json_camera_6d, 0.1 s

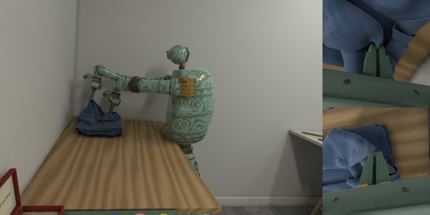R -499 -67 1780, -31 94 15, -18 -21 96, 3. L -371 38 1812, -33 92 22, -39 -35 85, 3. Base. Camera 1319, 11 -98 -19
{"right": {"position": [-0.499, -0.067, 1.780], "rotation": [-0.932, -0.275, -0.235, -0.180, -0.211, 0.961], "gripper": 0.003}, "left": {"position": [-0.371, 0.038, 1.812], "rotation": [-0.859, -0.192, -0.475, -0.393, -0.347, 0.852], "gripper": 0.003}, "base": [0.000, 0.000, 0.000]}

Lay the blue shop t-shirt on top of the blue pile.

{"right": {"position": [-0.499, -0.067, 1.780], "rotation": [-0.932, -0.275, -0.235, -0.180, -0.211, 0.961], "gripper": 0.005}, "left": {"position": [-0.370, 0.032, 1.809], "rotation": [-0.861, -0.188, -0.473, -0.386, -0.364, 0.848], "gripper": 0.000}, "base": [0.000, 0.000, 0.000]}
